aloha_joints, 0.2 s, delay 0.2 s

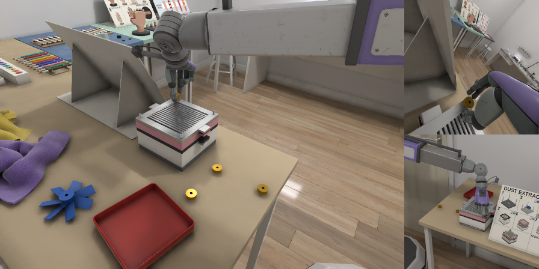R joints -6 81 215 -37 -70 79, 797 -27 881, 0 0 -100, 44 -90 0, 31, tips 15 25 121, 24 71 123, 7 70 123, -9 31 78, -18 32 70. Torso joints 695. Base. Camera 391 517 1216, 40 -71 -58, -85 -52 5
[-0.096, 1.408, 0.215, -0.645, -1.221, 1.376, 0.33, 0.015, 0.025, 0.121, 0.024, 0.071, 0.123, 0.007, 0.070, 0.123, -0.009, 0.031, 0.078, -0.018, 0.032, 0.070, 0.695, 0.000, 0.000, 0.000]

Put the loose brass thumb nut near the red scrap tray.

[-0.096, 1.408, 0.215, -0.645, -1.222, 1.374, 0.22, 0.015, 0.029, 0.121, 0.024, 0.063, 0.123, 0.007, 0.066, 0.123, -0.009, 0.031, 0.078, -0.018, 0.032, 0.071, 0.695, 0.000, 0.000, 0.000]
